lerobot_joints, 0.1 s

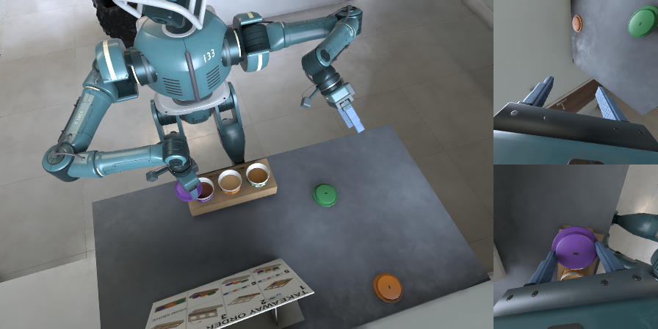R joints 82 35 -82 115 -94 96 -30, 383 -102 149, -1 -1 -100, -94 -34 1, 73. L joints 142 87 -121 136 -126 86 -48, 433 399 335, 74 36 -57, -66 23 -71, 81. Torso joints 387. Base. Camera 873 -51 1080, -47 14 -87, 29 96 0
{"right_j1.pos": 82.2, "right_j2.pos": 34.9, "right_j3.pos": -82.3, "right_j4.pos": 115.4, "right_j5.pos": -93.9, "right_j6.pos": 96.3, "right_j7.pos": -29.9, "right_grip.pos": 66, "left_j1.pos": 142.1, "left_j2.pos": 86.7, "left_j3.pos": -121.0, "left_j4.pos": 136.1, "left_j5.pos": -125.9, "left_j6.pos": 86.2, "left_j7.pos": -47.5, "left_grip.pos": 74, "t1.pos": 387.1, "forward.pos": 0.0, "left.pos": 0.0, "turn_left.pos": 0.0}

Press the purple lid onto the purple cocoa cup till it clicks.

{"right_j1.pos": 82.1, "right_j2.pos": 35.0, "right_j3.pos": -82.2, "right_j4.pos": 115.4, "right_j5.pos": -93.9, "right_j6.pos": 96.2, "right_j7.pos": -30.0, "right_grip.pos": 65, "left_j1.pos": 142.1, "left_j2.pos": 86.7, "left_j3.pos": -121.0, "left_j4.pos": 136.1, "left_j5.pos": -125.9, "left_j6.pos": 86.2, "left_j7.pos": -47.5, "left_grip.pos": 74, "t1.pos": 387.1, "forward.pos": 0.0, "left.pos": -0.1, "turn_left.pos": 0.0}
